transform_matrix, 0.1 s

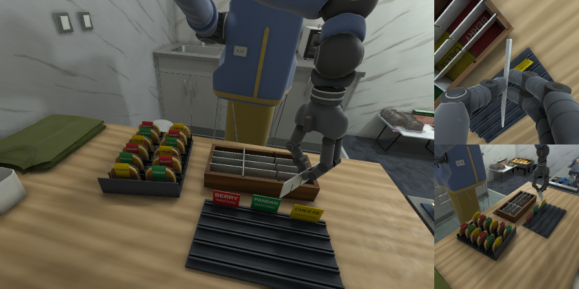R 728 271 174, 3 8 -100, 59 80 9, 0, tips 0 -10 176, 15 9 178, -15 9 178. Base. Camera 1167 160 503, -79 -23 -57, -31 95 5
matrix: -0.806 0.591 0.031 0.728 0.591 0.802 0.083 0.271 0.024 0.085 -0.996 0.174; gripper: 0.000; thumb: 0.000 -0.010 0.176; index: 0.015 0.009 0.178; middle: -0.015 0.009 0.178
base: 0.000 0.000 0.000

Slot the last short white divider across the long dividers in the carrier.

matrix: -0.933 0.360 -0.013 0.688 0.358 0.930 0.089 0.250 0.044 0.078 -0.996 0.173; thumb: 0.000 0.009 0.166; index: 0.015 -0.005 0.171; middle: -0.015 -0.007 0.171
